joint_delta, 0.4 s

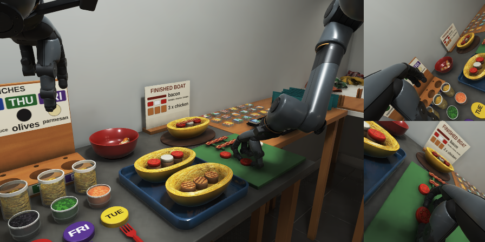R joints 46 51 -116 105 -6 -67 137, 393 -173 12, 1 0 -100, 96 -29 1, 20, tips 17 21 108, 26 71 109, 6 44 75, -13 40 67. L joints 68 112 -109 123 -3 4 85, 481 336 299, 16 -8 -98, -86 47 -17, 75, tips 17 -1 124, 28 -93 125, 6 -92 125, -13 -40 66. Torso joints 882. Base. Camera 15 506 392, 66 -68 -31, -72 -70 1

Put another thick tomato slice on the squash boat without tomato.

R500500500500500500500496t501502499i500496498m500500497r500500498 L500500500500500500500499t500500500i500500500m500500500r500500500 B500500500
